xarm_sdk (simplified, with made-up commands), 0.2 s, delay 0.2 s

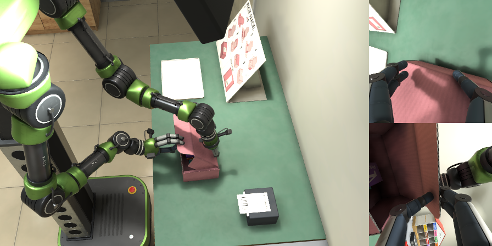R 442 -53 189, 99 3 13, -13 0 99, 0, tips 0 -2 141, 12 11 147, -12 10 148. L 582 2 107, 21 47 -85, 14 -88 -45, 90, tips 0 54 145, 12 -53 147, -12 -52 147. Base. Camera 448 -878 1434, 1 59 -80, 100 -6 -3
right.set_servo_cartesian([442.4, -53.2, 188.7, 82.4, 0.3, 91.9])
right.set_gripper_position(0)
right.move_thumb(0.0, -2.2, 140.8)
right.move_index(11.5, 10.8, 147.2)
right.move_middle(-11.5, 10.5, 147.7)
left.set_servo_cartesian([582.2, 1.8, 106.9, -152.0, -14.6, 1.6])
left.set_gripper_position(605)
left.move_thumb(0.0, 54.2, 145.5)
left.move_index(11.5, -52.9, 146.8)
left.move_middle(-11.5, -52.4, 147.1)
base.move(0.0, 0.0, 0.0)

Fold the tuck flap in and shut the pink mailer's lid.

right.set_servo_cartesian([454.8, -52.0, 165.0, 75.9, 0.2, 92.2])
right.move_thumb(0.0, 5.1, 137.9)
right.move_index(11.5, -3.2, 141.2)
right.move_middle(-11.5, -5.5, 140.7)
left.set_servo_cartesian([580.2, 1.8, 104.9, -152.1, -14.0, 1.2])
left.set_gripper_position(608)
left.move_thumb(0.0, 54.7, 145.8)
left.move_index(11.5, -52.7, 147.1)
left.move_middle(-11.5, -52.8, 147.1)
base.move(0.1, 0.2, 0.0)
